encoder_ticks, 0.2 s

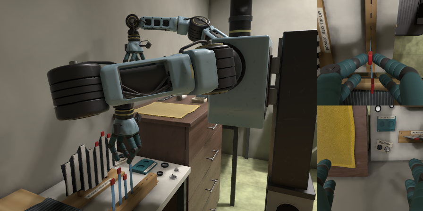R joints 130 24 -126 60 -51 94 116, 564 -216 394, 0 0 -100, 0 100 0, 112, tips 19 -66 131, 19 66 131, -19 66 131, -19 -66 131. L joints 82 54 -95 127 79 -84 73, 366 162 132, 0 0 -100, -100 1 0, 4, tips 19 10 131, 19 -10 131, -19 -22 131, -19 23 131. Torso joints 734. Base. Camera -53 731 449, 45 -87 -21, -89 -46 -2
3525,2324,610,2735,1467,3122,3366,112,19,-66,131,19,66,131,-19,66,131,-19,-66,131,2978,2668,967,3494,2944,1097,2881,4,19,10,131,19,-10,131,-19,-22,131,-19,23,131,734,0,0,2048

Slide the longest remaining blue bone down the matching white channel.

3525,2324,610,2735,1467,3122,3366,112,19,-66,131,19,66,131,-19,66,131,-19,-66,131,2978,2668,966,3494,2945,1097,2881,0,19,7,130,19,-5,129,-19,-23,131,-19,23,131,734,0,0,2048
